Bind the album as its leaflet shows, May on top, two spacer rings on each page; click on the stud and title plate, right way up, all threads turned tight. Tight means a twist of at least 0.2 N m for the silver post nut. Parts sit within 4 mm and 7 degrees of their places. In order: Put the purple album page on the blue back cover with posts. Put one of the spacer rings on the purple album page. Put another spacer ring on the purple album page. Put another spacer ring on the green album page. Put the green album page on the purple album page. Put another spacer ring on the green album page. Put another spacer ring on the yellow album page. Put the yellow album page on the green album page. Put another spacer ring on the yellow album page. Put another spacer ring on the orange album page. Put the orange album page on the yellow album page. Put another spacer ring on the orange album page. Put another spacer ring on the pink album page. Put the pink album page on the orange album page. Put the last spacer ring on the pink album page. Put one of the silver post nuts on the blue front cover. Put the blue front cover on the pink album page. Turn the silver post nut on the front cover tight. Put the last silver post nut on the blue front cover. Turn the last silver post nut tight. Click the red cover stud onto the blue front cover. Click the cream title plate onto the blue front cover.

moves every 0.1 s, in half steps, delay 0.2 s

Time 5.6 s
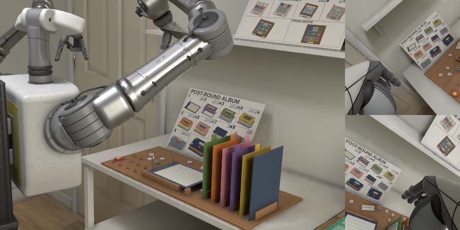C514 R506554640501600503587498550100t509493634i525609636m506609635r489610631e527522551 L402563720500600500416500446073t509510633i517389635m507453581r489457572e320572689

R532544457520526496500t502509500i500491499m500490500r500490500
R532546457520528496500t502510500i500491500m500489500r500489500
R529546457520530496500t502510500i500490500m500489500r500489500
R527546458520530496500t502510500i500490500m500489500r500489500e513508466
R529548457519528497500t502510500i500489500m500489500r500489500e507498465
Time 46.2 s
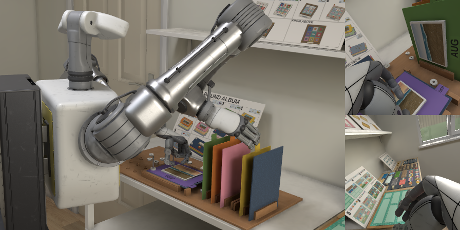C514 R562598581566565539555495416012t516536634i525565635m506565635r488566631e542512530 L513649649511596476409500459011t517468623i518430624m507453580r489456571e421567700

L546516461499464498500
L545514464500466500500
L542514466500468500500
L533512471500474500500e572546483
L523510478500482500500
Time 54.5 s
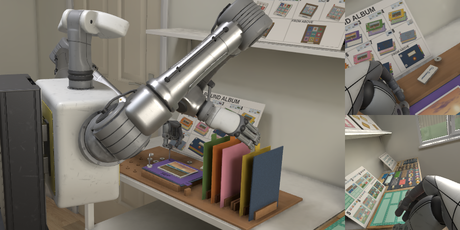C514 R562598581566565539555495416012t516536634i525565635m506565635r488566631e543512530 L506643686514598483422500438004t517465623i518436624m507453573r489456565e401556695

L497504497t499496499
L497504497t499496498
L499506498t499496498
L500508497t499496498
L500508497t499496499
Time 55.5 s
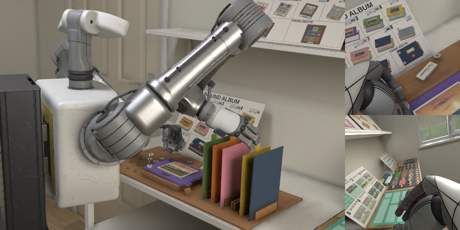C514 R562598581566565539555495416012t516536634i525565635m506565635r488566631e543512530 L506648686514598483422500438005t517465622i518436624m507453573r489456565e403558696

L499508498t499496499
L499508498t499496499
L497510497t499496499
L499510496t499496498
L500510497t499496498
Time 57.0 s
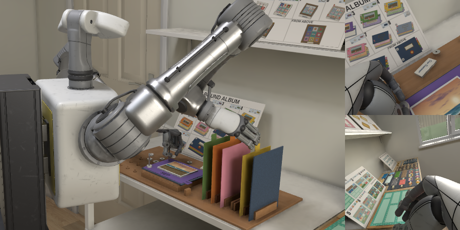C514 R562598581566565539555495416012t516536634i525565635m506565635r488566631e543512530 L507652686514598483422500438005t517465623i519436624m507453571r489455563e404560697

L499510498t499496499m500500502
L499512498t499495498m500500501
L497514497t499494498i500505498
L499498498t499494498m500500499r500499500
Lt499493498i501506497m500499499r500499500
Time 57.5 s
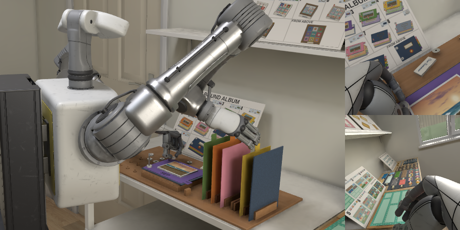C514 R562598581566565539555495416012t516536634i525565635m506565635r488566631e543512530 L507654686514598483422500438005t517465623i519436624m507453572r489455563e405561697

Lt499493498m500499498r500499498
L497498497t499493498
Lt499493498m500500499
Lt499493498
Lt499494498i500505498
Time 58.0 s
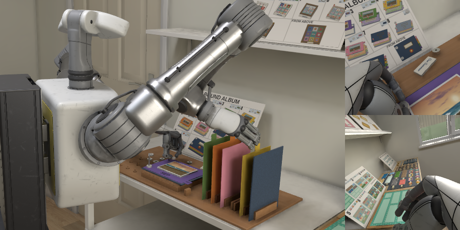C514 R562598581566565539555495416012t516536634i525565635m506565635r488566631e543512530 L507654686514598483422500438005t517465623i519436624m507452570r489454562e404561697

Lt499495498r500501501
L500490497t499494498m500500501
L500474497t499495498
L497458497t499495498i501504498r500500501
L497448497t499496499m500501502
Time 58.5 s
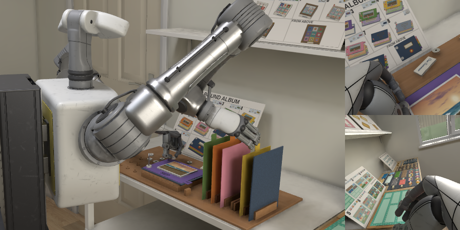C514 R562598581566565539555495416012t516536634i525565635m506565635r488566631e543512530 L507653686514598483422500438005t517465623i519436624m507452570r489455562e404560697

L499448498500502500500t499496499r500500502
L500458500500508500500t499496499m500500502r500501502
L497468503501514502500t499496499i500503499
L497482505501522502500t499496498m500500501
L495492507500528500500t499496498
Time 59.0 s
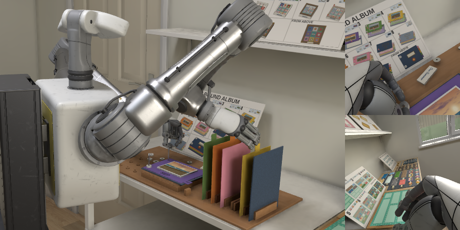C514 R562598581566565539555495416012t516536634i525565635m506565635r488566631e543512530 L506641686513598482419500441005t517465623i519436624m507452572r489455565e399554694

L495496507500530500500t499496498
L495498507500528500500t499495499i501504498
L495496510500528500500t499495499i501505498
L495496510500528500500t499494498i501506497m500500499r500499499
L495496507500530500500t499494498m500500498r500499498
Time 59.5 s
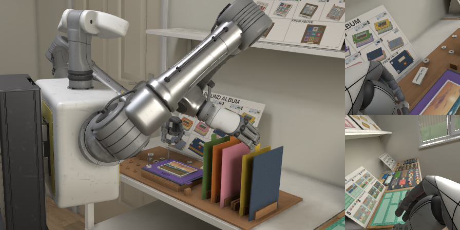C514 R562598581566565539555495416012t516536634i525565635m506565635r488566631e543512530 L505640688508598480407500464004t517464623i519436624m507453573r489456565e397552693

L495496507500530500500t499493498i501507497m500500497
L495496507501530502500t499493498r500499497
L495496507501528502500t499493498m500499498
L495496507501528502500t499493497m500499498
L497496505500530500500t499493497
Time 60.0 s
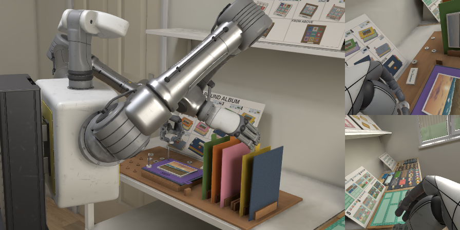C514 R562598581566565539555495416012t516536634i525565635m506565635r488566631e543512530 L504639691502598478400500491004t517465623i519436624m507453570r489454562e399551693

L497496505500530500500t499493497r500500499
L495496504500528500500t499493498
L497496503501522502500t499493498
L498496501501514502500t499494498i501506497
L497496500t499495498i501505498r500500501
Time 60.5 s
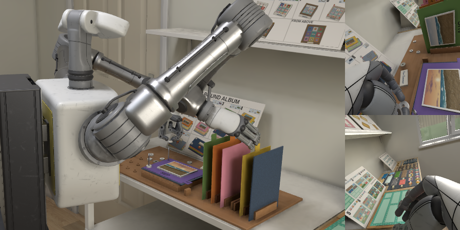C514 R562598581566565539555495416012t516536634i525565635m506565635r488566631e543512530 L503639693497598479402500518005t517465623i518436624m507452568r489454560e403551695

L497498497498502501500t499496498i501504498m500500502r500501502
Lt499496499m500501503r500501503
Lt499496499m500501504r500501503
Lt499496499r500501503
L498502494t499496499
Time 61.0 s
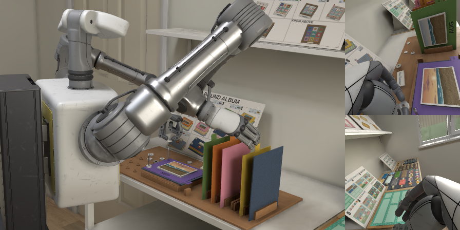C514 R562598581566565539555495416012t516536634i525565635m506565635r488566631e543511530 L503639694495598479403500522005t517465623i519436624m507452571r489455563e404552695

L497504490502500499500t499496499m500500501
L495504488t499496499
L497506490t499496498i500503499
L497506490t499496498
L497506490t499496498
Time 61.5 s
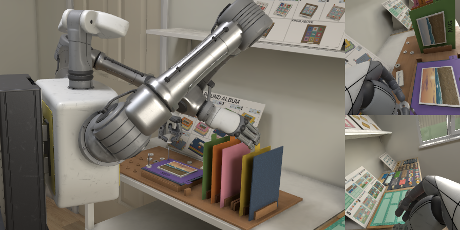C514 R562598581566565539555495416012t516536634i525565635m506565635r488566631e543511530 L502640692495598479403500522005t517465623i519436624m507453573r489456565e404552695

L497504490t499496499
L497504490t499496499e508496501
L498504494t499496499i501504498
L500504497t499496499
L499506498t499496499
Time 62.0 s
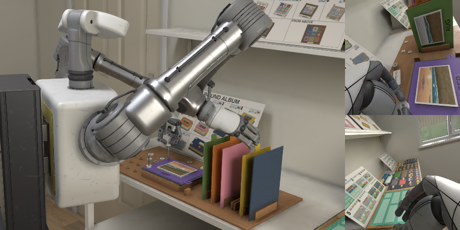C514 R562598581566565539555495416012t516536634i525565635m506565635r488566631e543512530 L501642690495598479403500522004t517465622i518436624m507453573r489456565e404551695

L499504498t499496499
L499504496t499496499
L499506496t499496499
L497508497t499496499
L499508498t499496499
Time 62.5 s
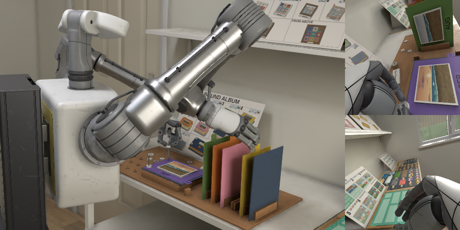C514 R562598581566565539555495416012t516536634i525565635m506565635r488566631e543512530 L501644691495598479403500522004t517465623i519436624m507453573r489456565e405552695

L499508498t499496498
L499510498t499496498
L499510498t499496498
L500508497t499496499
L500508497t499496499
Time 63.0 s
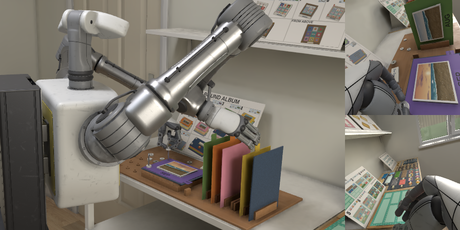C514 R562598581566565539555495416012t516536634i525565635m506565635r488566631e543512530 L501647691495598479403500522004t517465622i519436624m507453573r489456565e406553696

L499508498t499496499
L499508498t499496499
L499510496t499496499
L499510496t499496499
L499510498t499496499
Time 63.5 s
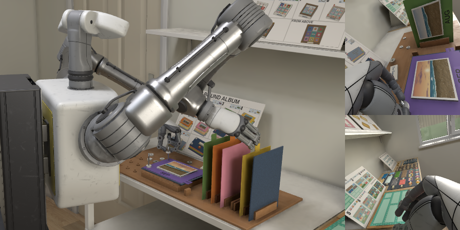C514 R562598581566565539555495416012t516536634i525565635m506565635r488566631e543512530 L501650691495598479403500522004t517465623i519436624m507453573r489456565e407554696

L499508498t499496499
L499508496t499496499
L499508496t499496498
L499508498t499496498
L499510498t499496498
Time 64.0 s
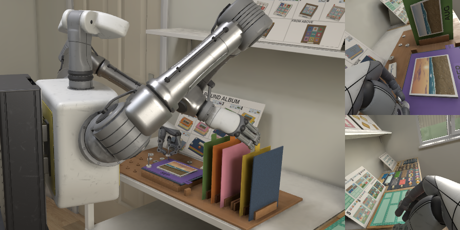C514 R562598581566565539555495416012t516536634i525565635m506565635r488566631e543512530 L501653691495598479403500522004t517465623i519436624m507453573r489456565e409555697

L499510496t499496499
L499508496t499496499
L500508497t499496499
Lt499496499
Lt499496499
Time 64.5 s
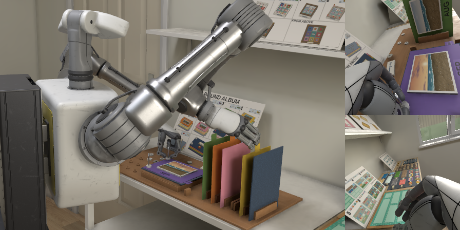C514 R562598581566565539555495416012t516536634i525565635m506565635r488566631e543512530 L501657691495598479403500522004t517465623i519436624m507453573r489456565e410556697

Lt499496499
Lt499496498
Lt499496498i500503499
Lt499496499
Lt499496499
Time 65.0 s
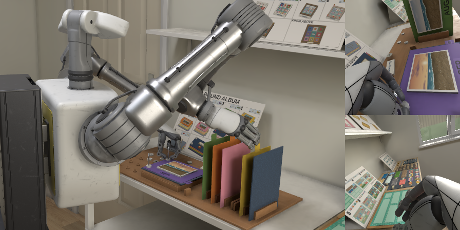C514 R562598581566565539555495416012t516536634i525565635m506565635r488566631e543512530 L501657691495598479403500522004t517465623i519436624m507453573r489456565e410556697

L500498494t499496499
L503498492t499496499
L507498489t499496499
L508496488t499496499
L508496488t499496498
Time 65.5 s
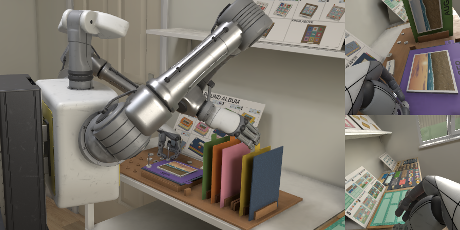C514 R562598581566565539555495416012t516536634i525565635m506565635r488566631e543512530 L502657690495598479403500522004t517464623i518435624m507453573r489456565e411557697

L508498488t499496498
L510498487t499496498
L509498489t499496499i501504498
L508498488t499496499
L507498489t499496499
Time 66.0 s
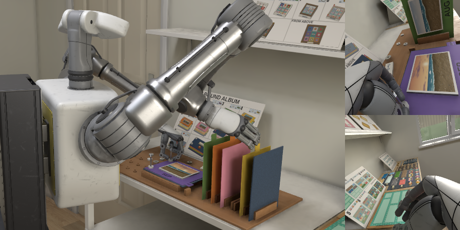C514 R562598581566565539555495416012t516536634i525565635m506565635r488566631e543512530 L505657688495598479403500522004t517464622i518435624m507453573r489456565e413557698

L505498490t499496499
L505498490t499496499
L503496492t499496499
Lt499496499
L502498496t499496498
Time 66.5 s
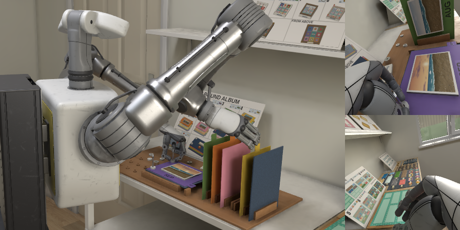C514 R562598581566565539555495416012t516536634i525565635m506565635r488566631e543512530 L506657686495598479403500522005t517465623i519436624m507453573r489456565e414557698

L500498497t499496498i500503499
Lt499496498
Lt499496499
L499498496t499496499
Lt499496499
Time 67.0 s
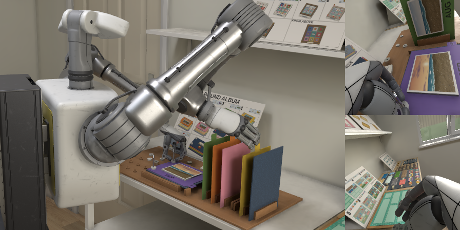C514 R562598581566565539555495416012t516536634i525565635m506565635r488566631e543512530 L507657685495598479403500522004t517465622i518435624m507453573r489456565e414557698

L499500496t499496499
L497502497t499496499
L497502497t499496499
L499502498t499496499
L499502498t499496499
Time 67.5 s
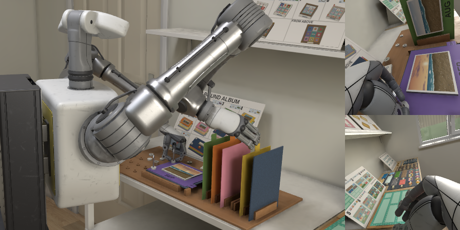C514 R562598581566565539555495416012t516536634i525565635m506565635r488566631e543512530 L506658685495598479403500522004t517464622i518435624m507453573r489456565e414557698

Lt499496499
Lt499496499
Lt499496498i501504498
Lt499496498
R491502505 L498496504t499498499i500502499
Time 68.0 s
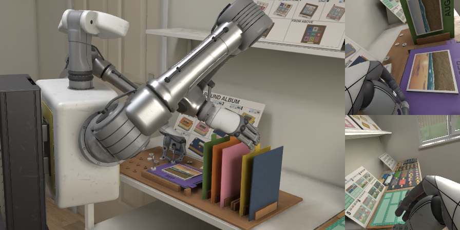C514 R562598581566565539555495416012t516536634i525565635m506565635r488566631e543512530 L506658686495598479403500522004t517464623i518435624m507453573r489456565e414557698

R477508517500498500500 L496494517503500500500t500500501i499500500
R459514532500494500500 L491494536504500499500t500501500i500499500
R444520548500492500500 L486494557507498499500i500499500e497498500
R434524559502492499500 L480492575510498497500t500502500i500498500m500500501r500500501
R430528560502492499500e459524582 L472492584512498498500t499504500i499495500m500500504r500501503
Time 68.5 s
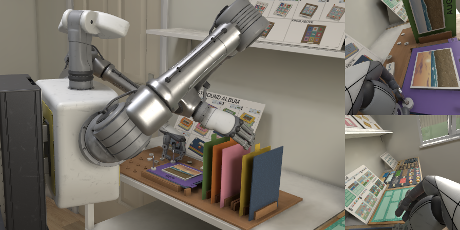C514 R556601586565565541557495418012t516536634i525565635m506565635r488566631e539514540 L505658692496598481402500522005t517465623i518435624m507453573r489456565e413557698

R428528561501492502500e437510583 L461492583513496500500m500500505r500501505
R428526561501492502500e433510578 L446488578514496498500t500502500m499500505
R432526558500490500500e461536565 L437488567514498498500r500500503
R436526555500490500500e499568551 L435490556514498498500
R448520544501492502500e517574538 L443492541512498498500m500500501
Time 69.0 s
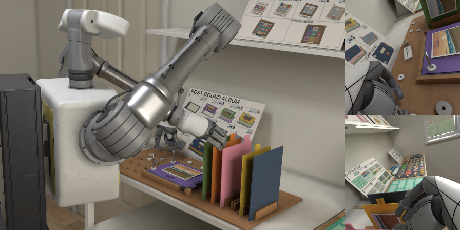C514 R537609604562564545562494422012t516536634i525565635m506565635r488566631e526520562 L495656715499600492402500519011t517468622i518429624m507453579r489457570e405556696

R463514531e516562528 L457494529507498499500
R476510518503496500500e508542519 L472496516506498500500
Re504520507 L488496505
L496496498
hold
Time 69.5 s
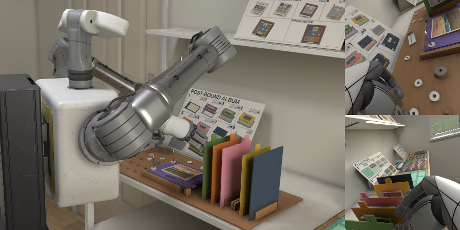C514 R526613615559565548566495425012t516536634i525565635m506565635r488566631e528533569 L483655725500600500402500518011t517468622i518429624m507453580r489457571e398554694

R500498497
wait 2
R499498498
hold
R500498497
R500498497
hold
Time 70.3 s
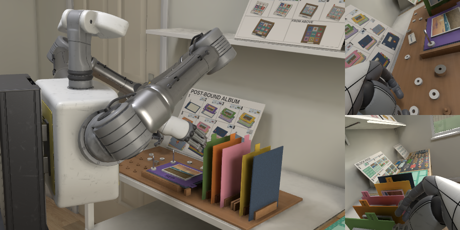C514 R526613615559564549567495425012t516536634i525565635m506565635r488566631e528533569 L483655725500600500402500518011t517468622i518429624m507453580r489457571e398554694

R500500497 L500498497
R507506502 L500510497
R513514510 L499524496
R520520514 L499534496
R521522516 L500538497
R518520511500500500500e498512507 L500532497
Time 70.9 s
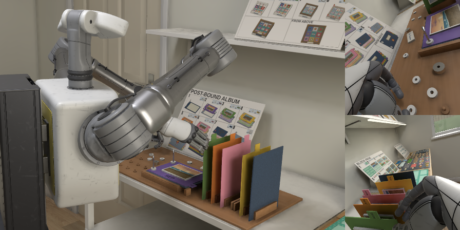C514 R529616617559564549566495425012t516536634i525565635m506565635r488566631e529536569 L483660725500600500402500518011t517468622i518429624m507453580r489457571e401556695

R514514507e491502508 L497522497
R507506502 L499510496
hold
Li500501500
hold
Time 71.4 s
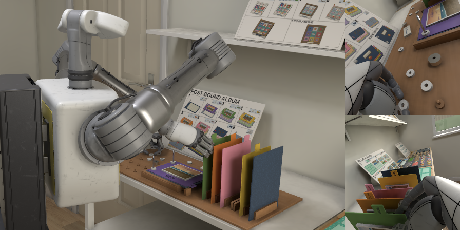C514 R532620620559564548566495425012t516536634i525565635m506565635r488566631e529537570 L483666725500600500402500518011t517468622i518429624m507453580r489457571e403558696

L499498498t500498500i500503500
Lt501495500i501506500
Lt501495500
Lt501494500i501506500
Lt500498499i500502499
Lt500495498i500505497m500500498r500500498
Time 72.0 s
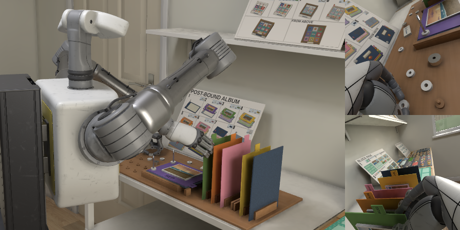C514 R532620619559564549566495425012t516536634i525565635m506565635r488566631e529537570 L483666725500600500402500517006t517465623i518433624m507453580r489457571e403558696

Li501505497m500500496r500500497
Lt501494498i501506498r500500497
Lm500500497r500500497
Lm500500497r500500497
Lm500500497r500500497
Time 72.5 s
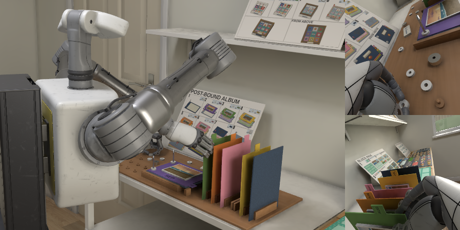C514 R532620619559564549566495425012t516536634i525565635m506565635r488566631e529537570 L483666725500600500402500518005t517465622i519435623m507453576r489456568e403558696

Rt500501500r500498500
Rt501505500i500497500m501496500r500495500 Lm500499498r500499498
Rr500495500
Ri500497500m500496500r500495500
Rt501504500i500496500m500496500r500495500
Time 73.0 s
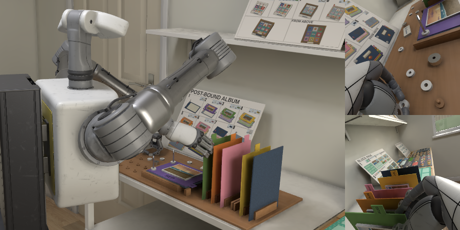C514 R532620619559564549566495425008t517539634i525564635m507563635r488562632e529537570 L483666725500600500402500518005t517465622i519435624m507452572r489456564e403558696

Rm500496500r500495500
Rt501503500i500496500m500496500
Rt500499500i500496500m500501500r500499500
Ri500496500m500501500
Rt501509497i499497499m500497499r500498499
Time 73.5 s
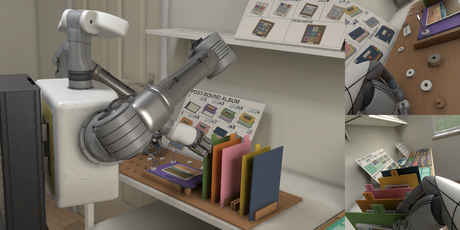C514 R532620619559564549566495425000t517542635i525559635m507558635r488557632e529537570 L483666725500600500402500518005t517465622i519435624m507452572r489455563e403558696

Rt503526490i498490495m499492497r500496498
Rt505539480i496482490m499488494r501494497
Rt505540478i496480489m499488494r501494497
Rt505538478i495479489m499487493
Rt505538478r500496498
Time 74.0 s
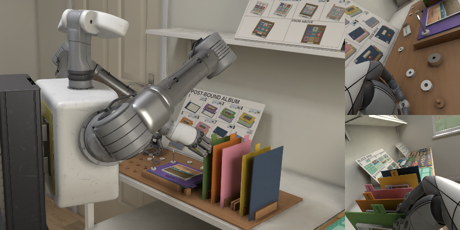C514 R532620619559564548566495425000t518545634i527557635m506558635r489555631e529537570 L483666725500600500402500518005t517465622i519435624m507452572r489455563e403558696

Rt505538479r500497499
Rt505537479
R499496498t505537479 L500496497
R499476498499502498500t505537479 L500490497
R497454500499506498500t504538479 L497480497
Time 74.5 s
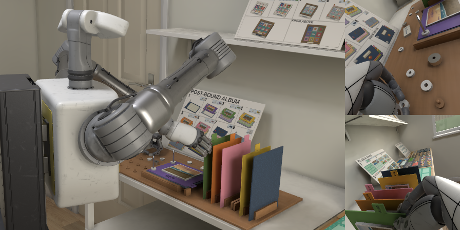C514 R532620619559564548567495426000t518545634i523557635m505558635r489554630e529537570 L483666725500600500402500518005t517465622i519435624m507452572r489455563e403558696

R493442501503510500500t504537479 L498462491
R490440503510510505500t504537479m501486493e487460488 L499446480t501493498i501506498m500500498r500499498
R488460505517504514500t504537479e492458481 L496436456499496498500
R487484506525498520500t504537479i497477488m499488493r500500501e510476475 L494434431499494498500t501493498m500499497r500499498
R487496506527496522500t504538479 L495434420500492500500
